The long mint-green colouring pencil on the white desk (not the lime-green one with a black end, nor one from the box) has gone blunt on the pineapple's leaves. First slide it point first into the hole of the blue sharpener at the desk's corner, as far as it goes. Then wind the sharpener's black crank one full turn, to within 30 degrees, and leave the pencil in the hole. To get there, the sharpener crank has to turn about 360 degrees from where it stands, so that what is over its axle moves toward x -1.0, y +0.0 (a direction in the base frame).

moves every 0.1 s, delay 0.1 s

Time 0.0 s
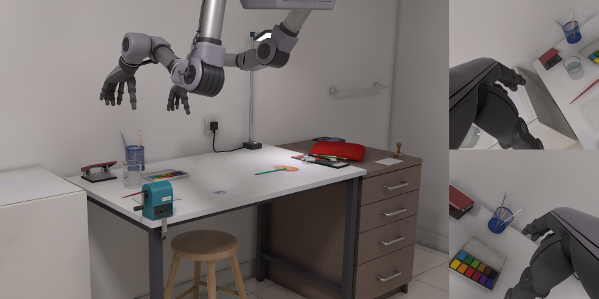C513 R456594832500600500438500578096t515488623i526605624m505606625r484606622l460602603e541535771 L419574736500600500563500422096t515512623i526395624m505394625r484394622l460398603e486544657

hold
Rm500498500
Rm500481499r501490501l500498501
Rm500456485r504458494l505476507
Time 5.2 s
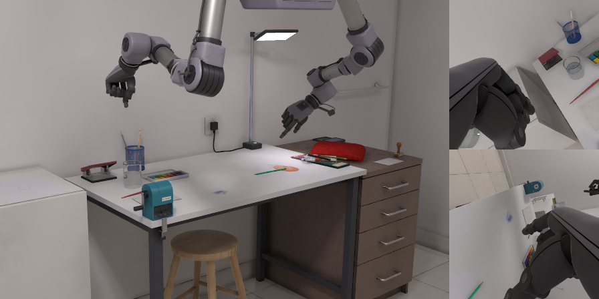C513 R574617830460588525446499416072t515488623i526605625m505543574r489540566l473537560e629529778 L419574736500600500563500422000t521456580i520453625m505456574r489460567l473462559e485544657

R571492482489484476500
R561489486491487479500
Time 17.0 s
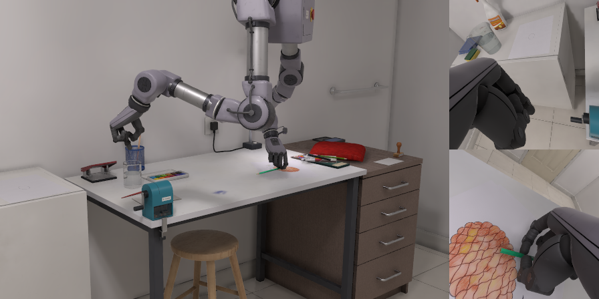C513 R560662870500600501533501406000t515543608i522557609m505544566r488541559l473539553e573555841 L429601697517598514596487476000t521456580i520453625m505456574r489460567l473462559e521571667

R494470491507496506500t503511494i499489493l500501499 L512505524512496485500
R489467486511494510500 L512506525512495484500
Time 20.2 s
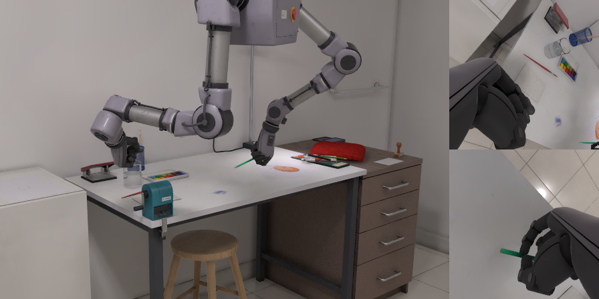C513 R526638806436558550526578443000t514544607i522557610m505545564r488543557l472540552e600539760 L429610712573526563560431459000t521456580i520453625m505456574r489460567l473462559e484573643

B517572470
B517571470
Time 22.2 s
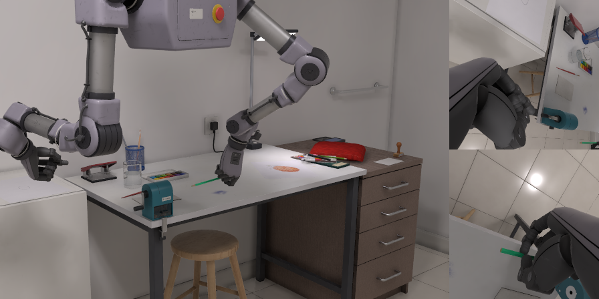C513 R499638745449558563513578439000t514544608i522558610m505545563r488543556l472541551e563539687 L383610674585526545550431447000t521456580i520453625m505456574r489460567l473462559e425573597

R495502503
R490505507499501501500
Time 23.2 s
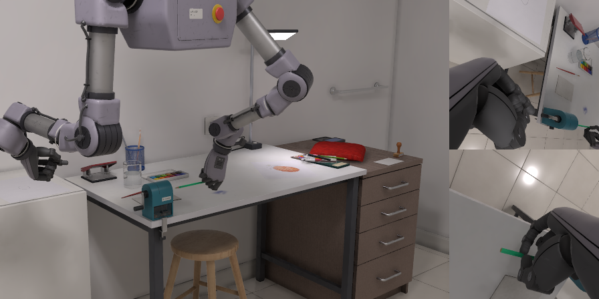C513 R484645754448558562508576435000t514544608i522558610m505545563r488543556l472541551e551552691 L383610674585526545550431447000t521456580i520453625m505456574r489460567l473462559e425573597

R491501497
R494500497
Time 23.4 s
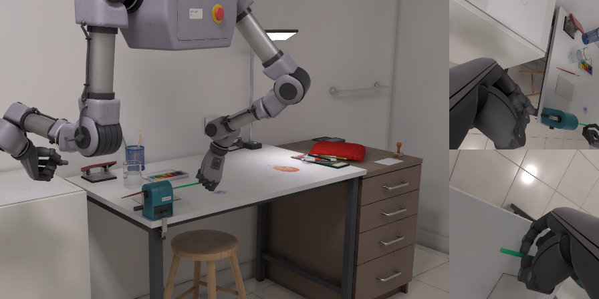C513 R481645753448559562508576435000t514544608i522558610m505545563r488543556l472541551e549553690 L383610674585526545550431447000t521456580i520453625m505456574r489460567l473462559e425573597

R497500497
hold
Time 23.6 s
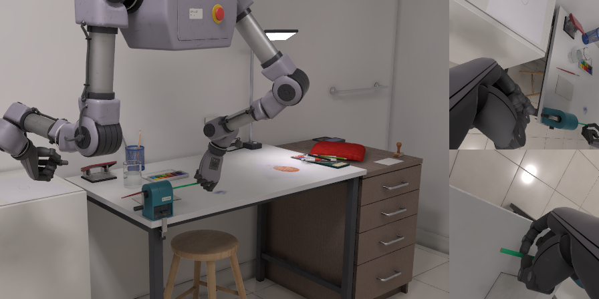C513 R481645753448559562508576435000t514544608i522558610m505545563r488543556l472541551e548554689 L383610674585526545550431447000t521456580i520453625m505456574r489460567l473462559e425573597

hold
R500500500
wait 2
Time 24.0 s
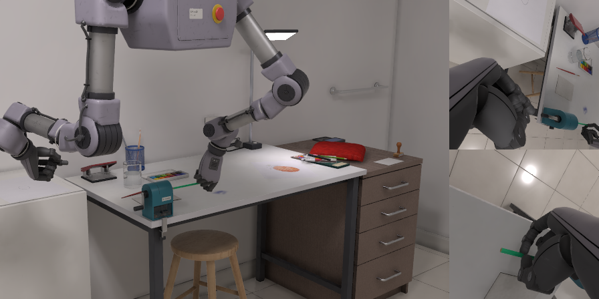C513 R481645753448559562508576435000t514544608i522558610m505545563r488543556l472541551e548554689 L383610674585526545550431447000t521456580i520453625m505456574r489460567l473462559e425573597

R498500499
R496500497
R495500496
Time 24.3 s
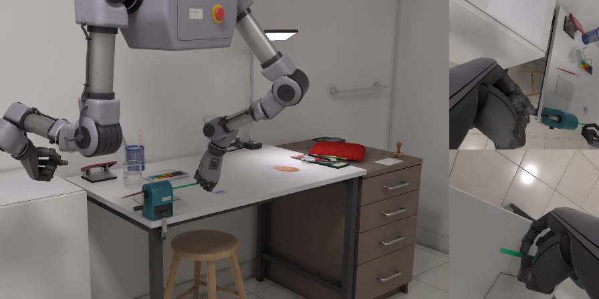C513 R480645752448559562508576435000t514544608i522558610m505545563r488543556l472541551e548554688 L383610674585526545550431447000t521456580i520453625m505456574r489460567l473462559e425573597

R495500496
R496500497
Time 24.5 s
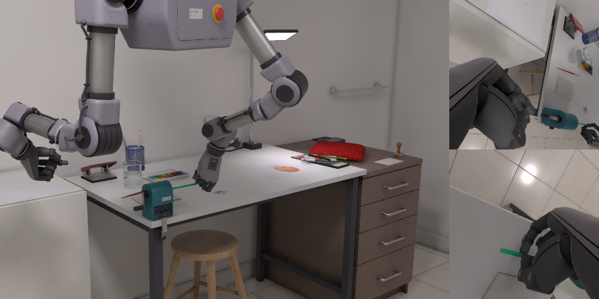C513 R479645751448559562508576435000t514544608i522558610m505545563r488543556l472541551e547555687 L383610674585526545550431447000t521456580i520453625m505456574r489460567l473462559e425573597

R496500497
R496500497
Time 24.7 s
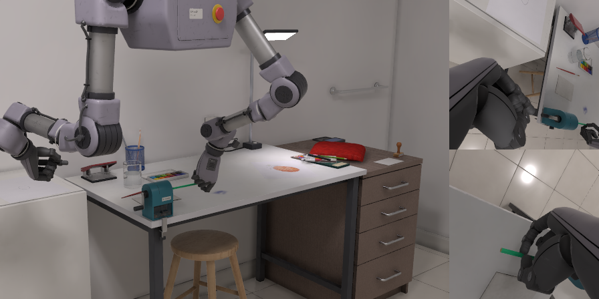C513 R478645751448559562508576435000t514544608i522558610m505545563r488543556l472541551e546555686 L383610674585526545550431447000t521456580i520453625m505456574r489460567l473462559e425573597

R495500497
R495500497
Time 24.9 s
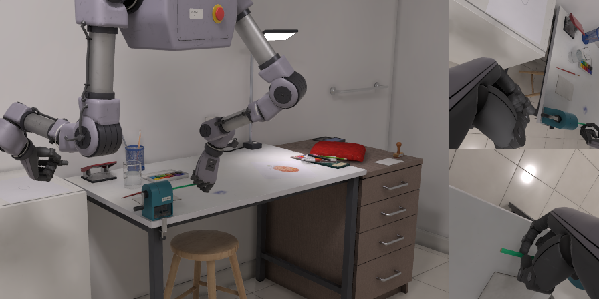C513 R477645750448559562508576435000t514544608i522558610m505545563r488543556l472541551e545556686 L383610674585526545550431447000t521456580i520453625m505456574r489460567l473462559e425573597

R496500497
R496500496
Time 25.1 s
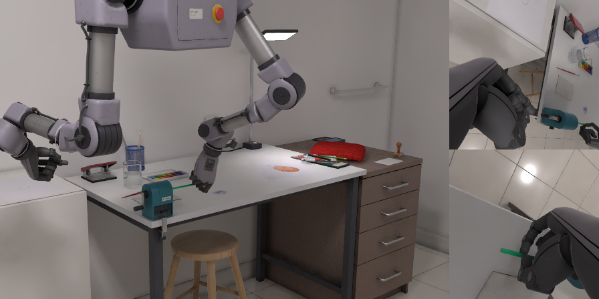C513 R476645749448559562508576435000t514544608i522558610m505545563r488543556l472541551e545556685 L383610674585526545550431447000t521456580i520453625m505456574r489460567l473462559e425573597

R496500496
R496500496
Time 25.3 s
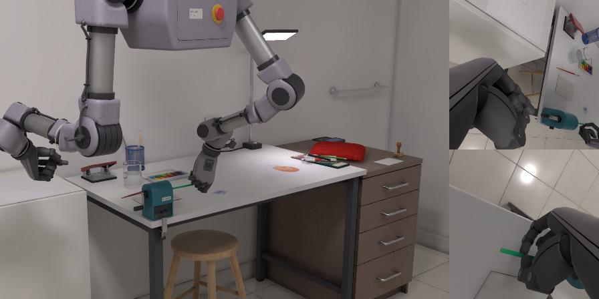C513 R476645749448559562508576435000t514544608i522558610m505545563r488543556l472541551e544557683 L383610674585526545550431447000t521456580i520453625m505456574r489460567l473462559e425573597

R496500497
R496500497t506514491i499484489
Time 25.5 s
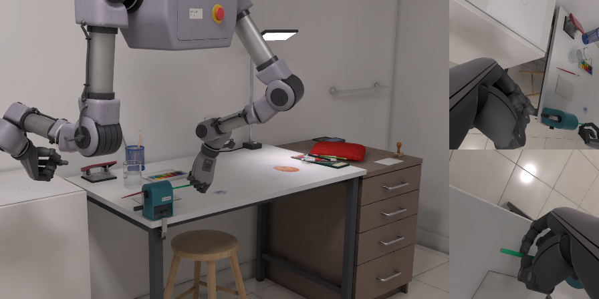C513 R475645748448559562508576435000t514544608i522558610m505545563r488543556l472541551e543557683 L383610674585526545550431447000t521456580i520453625m505456574r489460567l473462559e425573597

R496500497
R496500496
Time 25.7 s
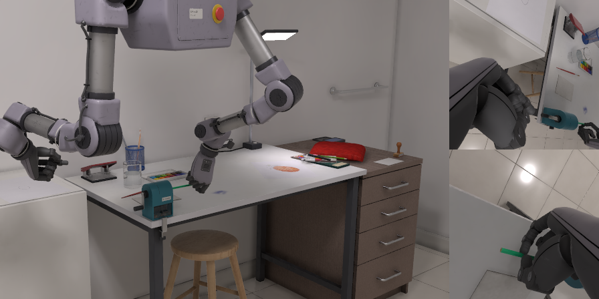C513 R474645747448559562508576435000t514544608i522557610m505545563r488543556l472541551e542558682 L383610674585526545550431447000t521456580i520453625m505456574r489460567l473462559e425573597

R495500496
R495500497
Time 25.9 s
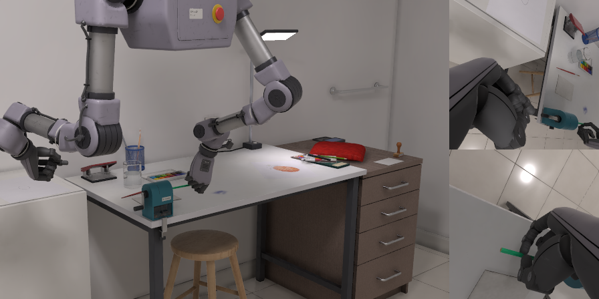C513 R473645746448559562508576435000t515544608i522557610m505545563r488543556l472541551e541558681 L383610674585526545550431447000t521456580i520453625m505456574r489460567l473462559e425573597

R495500497
R496500497
